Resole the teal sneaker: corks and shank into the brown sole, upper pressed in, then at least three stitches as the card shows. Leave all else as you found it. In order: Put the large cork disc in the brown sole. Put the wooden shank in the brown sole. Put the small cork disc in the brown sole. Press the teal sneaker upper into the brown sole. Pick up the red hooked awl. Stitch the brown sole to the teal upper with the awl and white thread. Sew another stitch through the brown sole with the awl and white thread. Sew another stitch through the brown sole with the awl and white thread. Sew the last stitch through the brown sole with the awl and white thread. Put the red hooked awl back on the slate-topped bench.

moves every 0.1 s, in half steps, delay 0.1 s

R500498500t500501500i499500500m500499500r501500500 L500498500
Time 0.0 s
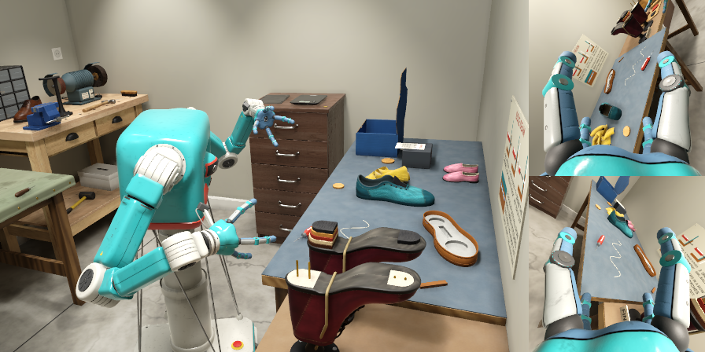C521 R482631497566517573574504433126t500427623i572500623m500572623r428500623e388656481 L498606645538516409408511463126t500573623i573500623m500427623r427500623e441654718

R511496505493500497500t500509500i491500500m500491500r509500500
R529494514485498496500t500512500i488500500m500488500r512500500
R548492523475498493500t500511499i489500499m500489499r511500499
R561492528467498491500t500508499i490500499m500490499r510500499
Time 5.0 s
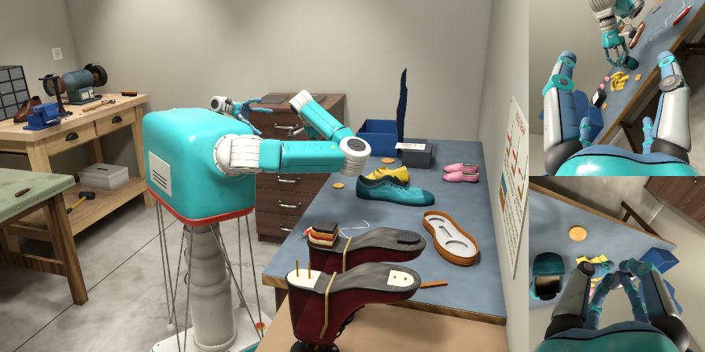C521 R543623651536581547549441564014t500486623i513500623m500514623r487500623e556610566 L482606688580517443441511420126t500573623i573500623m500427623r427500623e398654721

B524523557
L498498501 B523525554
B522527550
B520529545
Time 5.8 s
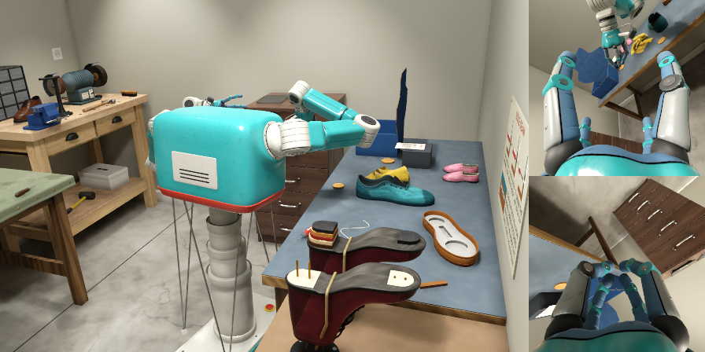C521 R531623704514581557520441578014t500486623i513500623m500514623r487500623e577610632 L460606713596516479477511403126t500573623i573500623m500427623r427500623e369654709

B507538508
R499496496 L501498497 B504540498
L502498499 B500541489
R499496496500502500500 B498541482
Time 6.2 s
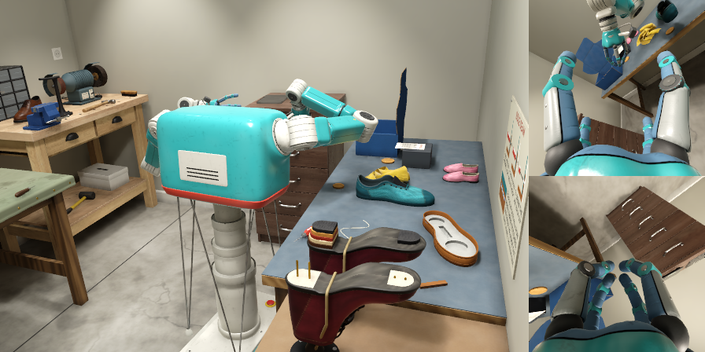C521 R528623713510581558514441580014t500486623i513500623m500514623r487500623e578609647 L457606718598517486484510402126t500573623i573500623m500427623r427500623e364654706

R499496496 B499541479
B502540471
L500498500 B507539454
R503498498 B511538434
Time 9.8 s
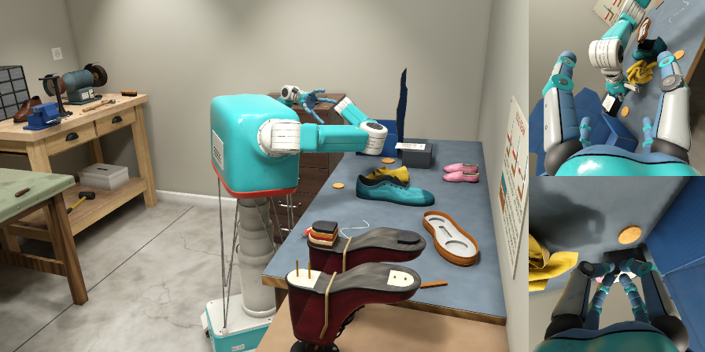C521 R605643693564576510565439546014t500486623i513500623m500514623r487500623e579611614 L549606715559517421420510441126t500573623i573500623m500427623r427500623e476654772

R534542559494504495500
R526532545497504495500
R514516524
hold
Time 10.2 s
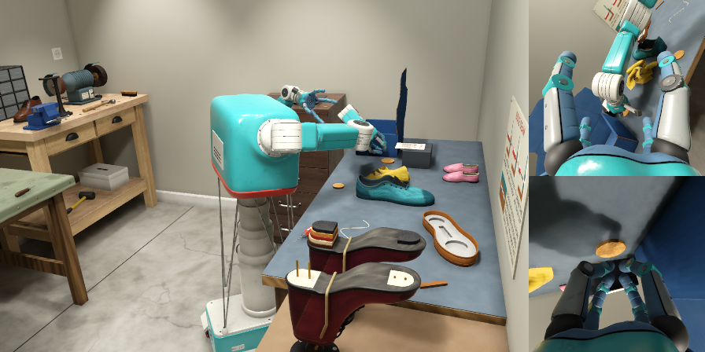C521 R612652704567574505565439546014t500486623i513500623m500514623r487500623e571612629 L549606715559517421420510442126t500573623i573500623m500427623r427500623e476654772

R500498500
hold
hold
R506506498
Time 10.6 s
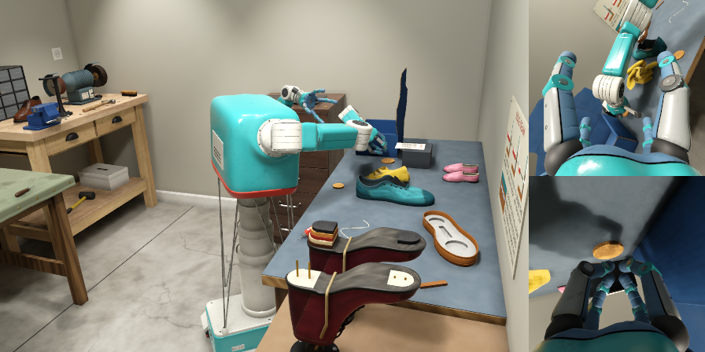C521 R612652705567574505564439546014t500486623i513500623m500514623r487500623e570612630 L549606715559516421420510442126t500573623i573500623m500427623r427500623e476654772

R514514495
R517518496
R518516498
R514516500
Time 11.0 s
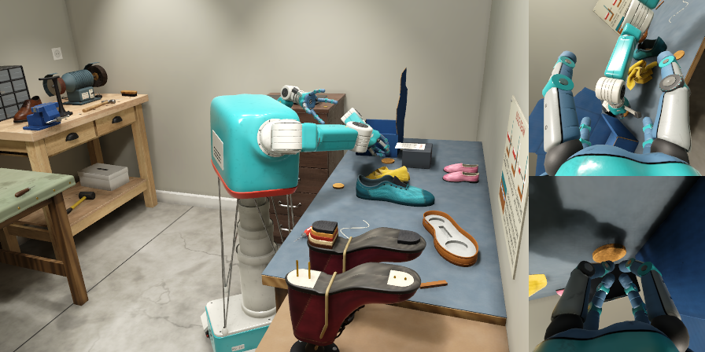C521 R615656704567574505564439546014t500486623i513500623m500514623r487500623e570614630 L549606715559516421420510442126t500573623i573500623m500427623r427500623e476654772

R509514499
R504510499
R500508500
hold
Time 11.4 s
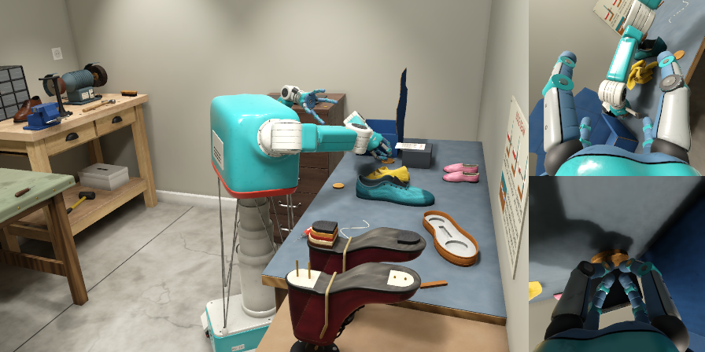C521 R617659704567574505564439546013t500487623i513500623m500514623r487500623e569615630 L549606715559516421420510442126t500573623i573500623m500427623r427500623e476654772

R499500498
hold
Rt500497501
hold
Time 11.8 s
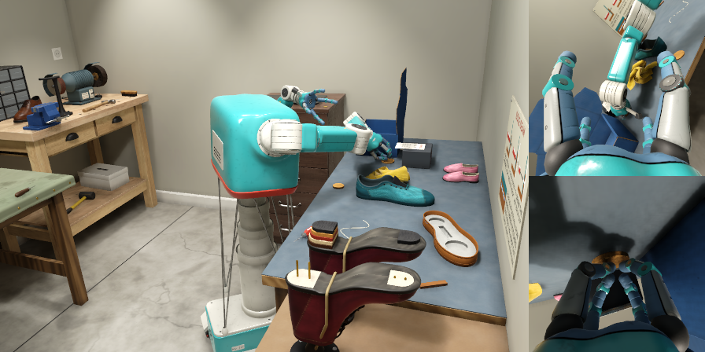C521 R617660704567574505564439546012t500488622i513500623m500514623r487500623e569616630 L549606715559516421420510442126t500573623i573500623m500427623r427500623e476654772

R499500498
Rt500496501
R500502500t500496502
Rt500495502
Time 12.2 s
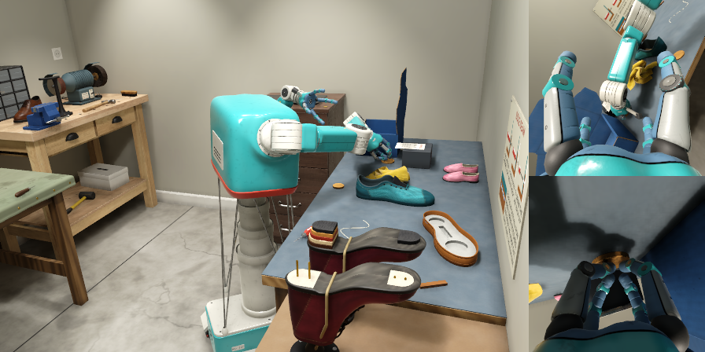C521 R617660704567574505564439546011t500488622i513500623m500514623r487500623e569616630 L549606715559516421420510442126t500573623i573500623m500427623r427500623e476654772

hold
Rt500494503
Rt500493503
hold
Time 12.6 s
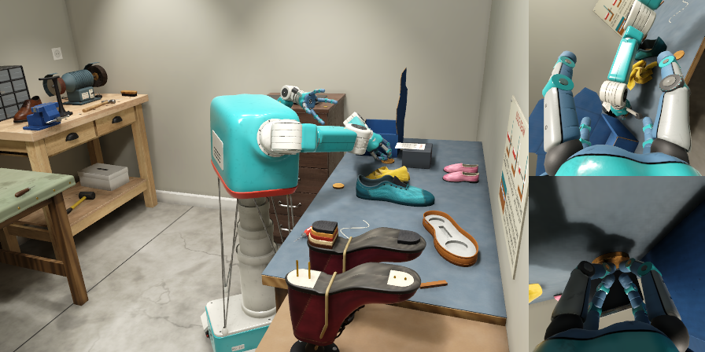C521 R617660704567574505564439546011t500489622i513500623m500514623r487500623e569616630 L549606715559516421420511442126t500573623i573500623m500427623r427500623e476654772

R496500501
R482500498t500492504
R464502498
R456502496t500492504
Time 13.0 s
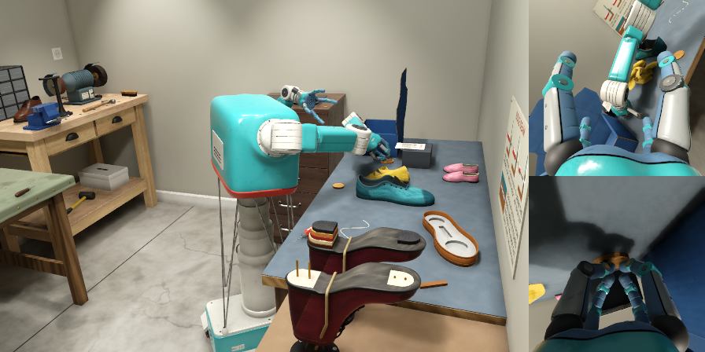C521 R615660704567574505564439546012t500488622i513500623m500514623r487500623e569616630 L549606715559516421420510442126t500573623i573500623m500427623r427500623e476654772

R453502496t500491504
R453502496
R452502494499498503500
R452502490t500490503
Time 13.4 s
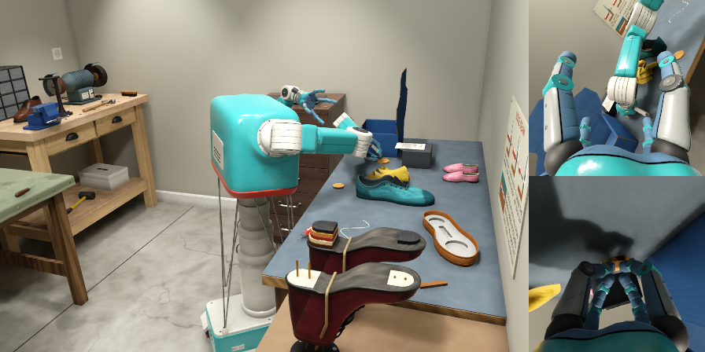C521 R605660703567574506564439546015t500485624i513500623m500514623r487500623e570618628 L549606715559516421420511442126t500573623i573500623m500427623r427500623e476654772

R455498487500500500500t500500499
R454500486t500501499
R455500485t500502499
R457498483t500502500
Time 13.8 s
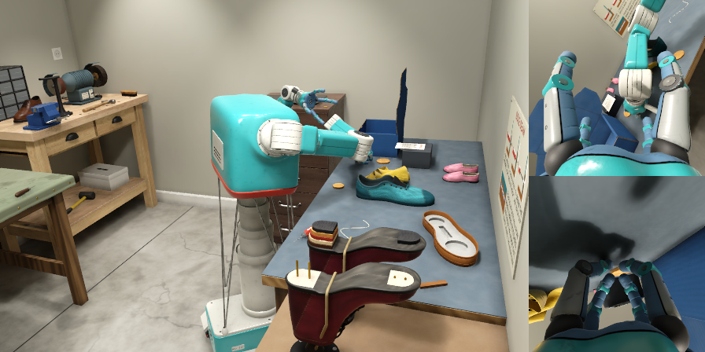C521 R595660701566575506564439547017t500483624i513500623m500514623r487500623e570621626 L549606715559516421420510442126t500573623i573500623m500427623r427500623e476654772

R457500483t500502500
R457502483t500502499
R463502485
R477500491
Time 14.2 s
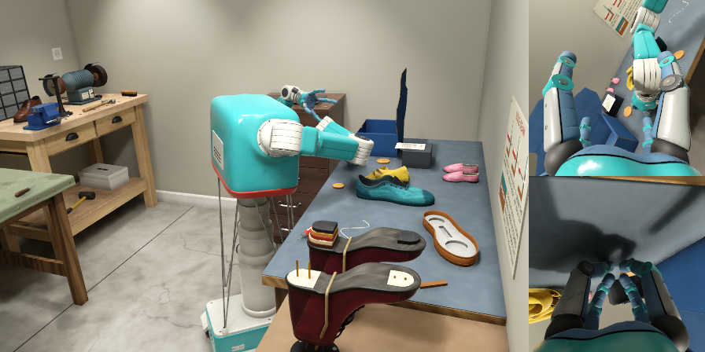C521 R587661697566575506564439547014t500486623i513500623m500514623r487500623e570624625 L549606715559516421420510442126t500573623i573500623m500427623r427500623e476654772

hold
hold
hold
R511478502t500499501
R528460505503502501500
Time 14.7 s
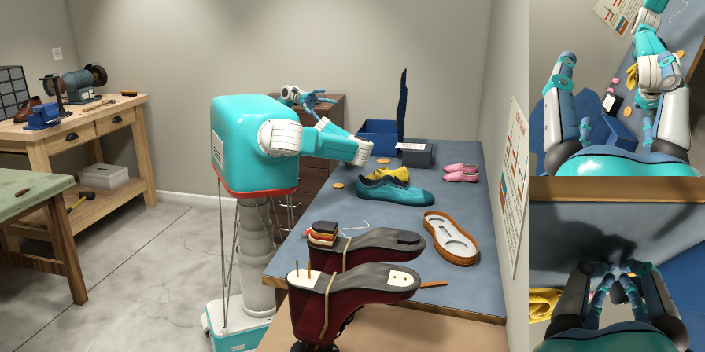C521 R585661697566575506564439547013t500487623i513500623m500514623r487500623e570625624 L549606715559516421420510442126t500573623i573500623m500427623r427500623e476654772

R546460507508508509500
R558472511515514519500
R564478512520518522500
R564482512520518522500
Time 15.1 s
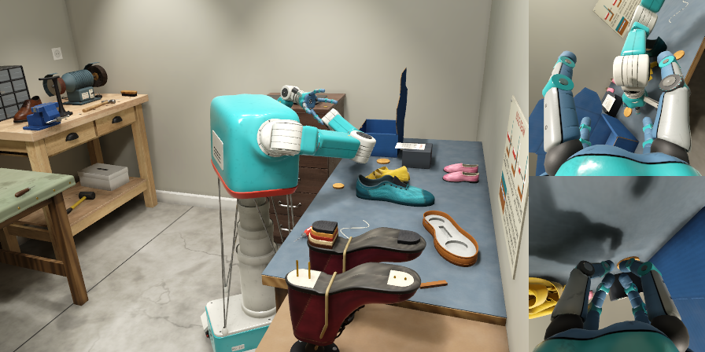C521 R594655698561579507571441539014t500486623i513500623m500514623r487500623e572621624 L549606715559516421420511442126t500573623i573500623m500427623r427500623e476654772

R556484510518516519500
R545486508516514516500
R525492505510508510500
hold
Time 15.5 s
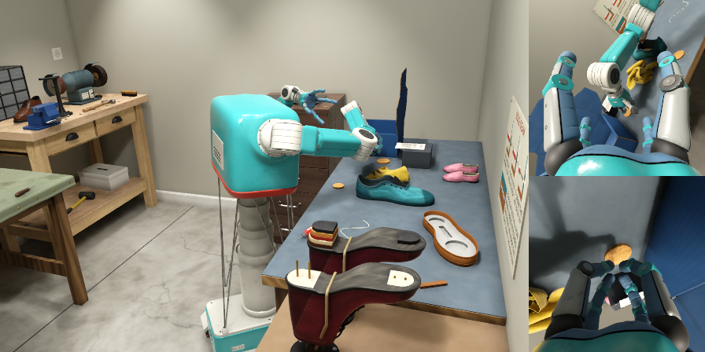C521 R606652701550586511583449522014t500486623i513500623m500514623r487500623e572619624 L549606715559516421420510442126t500573623i573500623m500427623r427500623e476654772

hold
R497496499
Rt500504500i502500500m500502500r498500500
Rt500508497
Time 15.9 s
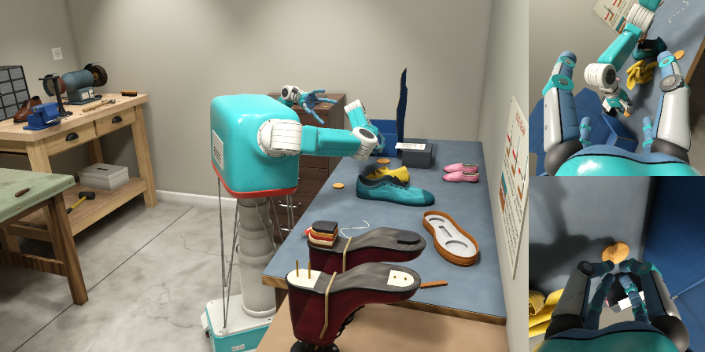C521 R607652701548587512584450520014t500486623i513500623m500514623r487500623e572619624 L549606715559516421420510442126t500573623i573500623m500427623r427500623e476654772

Rt500508496i502500500m500502500r498500500
Rt500509495i502500500m500502500r498500500
Rt500507496i502500500m500502500r498500500
Rt500506497i502500500m500502500r498500500
